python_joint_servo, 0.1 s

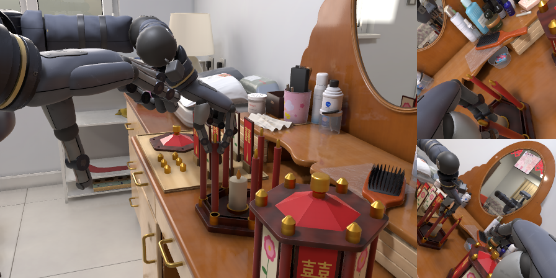R joints 77 109 -70 123 146 -42 -54, 401 -330 322, 34 37 -86, 58 64 50, 96, tips 15 -12 123, 21 106 124, 4 106 125, -13 107 122, -28 104 102. L joints 89 18 -89 105 51 -94 93, 536 1 190, 2 2 -100, -99 -13 -2, 7, tips 15 -34 124, 24 -55 126, 6 -56 125, -10 -42 56, -22 -42 51. Torso joints 650. Base. Camera 464 -749 462, 7 94 -32, 100 -7 1
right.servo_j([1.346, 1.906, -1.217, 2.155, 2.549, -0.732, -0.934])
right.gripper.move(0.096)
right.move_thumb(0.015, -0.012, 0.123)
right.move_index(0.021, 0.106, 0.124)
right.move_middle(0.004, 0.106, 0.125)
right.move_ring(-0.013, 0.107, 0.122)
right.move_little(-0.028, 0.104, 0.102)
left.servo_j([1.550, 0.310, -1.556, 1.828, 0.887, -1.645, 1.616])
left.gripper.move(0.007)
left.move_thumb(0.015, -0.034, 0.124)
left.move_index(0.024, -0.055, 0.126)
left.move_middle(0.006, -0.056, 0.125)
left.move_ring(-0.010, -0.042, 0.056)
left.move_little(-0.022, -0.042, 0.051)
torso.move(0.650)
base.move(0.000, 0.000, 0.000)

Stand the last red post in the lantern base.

left.servo_j([1.549, 0.306, -1.557, 1.825, 0.886, -1.645, 1.617])
left.gripper.move(0.000)
left.move_thumb(0.016, -0.046, 0.121)
left.move_index(0.022, -0.049, 0.123)
left.move_middle(0.006, -0.050, 0.122)
left.move_ring(-0.011, -0.042, 0.056)
left.move_little(-0.022, -0.042, 0.050)
